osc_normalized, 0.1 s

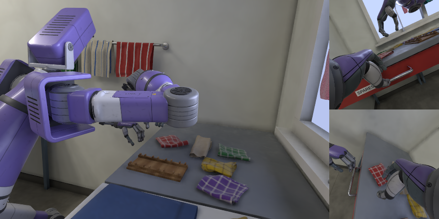R 471 -170 894, 0 0 -100, 100 -5 0, 45, tips 15 17 124, 21 76 125, 4 77 125, -12 77 122. L 517 -18 759, 2 -60 -80, -33 75 -57, 30, tips 15 -24 124, 21 -69 125, 4 -70 125, -12 -70 122. Base. Camera -189 -773 1157, 76 62 -21, 64 -76 6

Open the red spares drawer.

[0.000, 0.000, 0.000, 0.000, 0.000, 0.000, 0.07, 0.000, 0.000, 0.000, 0.000, 0.000, 0.000, 0.000, 0.000, 0.000, 0.000, 0.000, 0.000, -0.006, -0.037, -0.039, -0.028, -0.015, -0.006, 0.36, 0.000, 0.000, 0.000, 0.000, 0.000, 0.000, 0.000, 0.000, 0.000, 0.000, 0.000, 0.000, 0.000, 0.000, 0.000]
